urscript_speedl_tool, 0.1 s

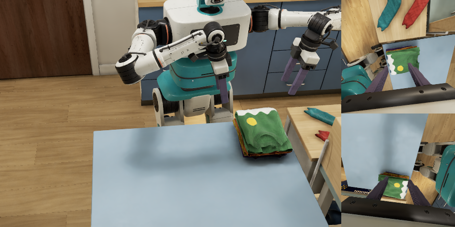R 206 959 1212, 20 98 3, -13 0 99, 70. L 458 950 1255, -21 98 -2, 13 0 -99, 71. Base. Camera 2037, 1 66 75, 100 -2 0

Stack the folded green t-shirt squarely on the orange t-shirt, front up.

speedl(in_tool([0.000, 0.000, 0.000, 0.00, 0.00, 0.00]), a=5) # right
rq_move(116) # right
speedl(in_tool([0.000, 0.000, 0.000, 0.00, 0.00, 0.00]), a=5) # left
rq_move(113) # left
set_base([-0.229, 0.000, 0.01])
